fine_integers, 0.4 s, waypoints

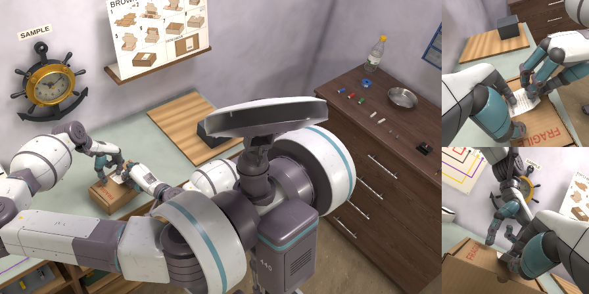R 585 60 93, 68 12 -72, 72 2 69, 0, tips 22 47 153, 30 64 154, 6 65 154. L 637 98 90, -29 8 -95, -19 97 13, 24, tips 21 -27 153, 22 -89 154, 9 -55 93. Base. Camera -292 508 1367, 47 -49 -74, -63 -77 11
58509,6047,9286,17477,18695,8253,0,2205,4735,15257,2977,6376,15445,572,6470,15407,63694,9808,9021,2964,-28359,-1544,2449,2109,-2684,15338,2232,-8866,15436,866,-5480,9277,0,0,0

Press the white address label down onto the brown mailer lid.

58489,6047,9289,17472,18694,8249,0,2285,5140,15153,2956,6032,15323,604,6205,15290,63640,9789,8036,2962,-28382,-1546,2501,2122,-2647,15344,2219,-8913,15445,863,-5479,9287,-4,4,1
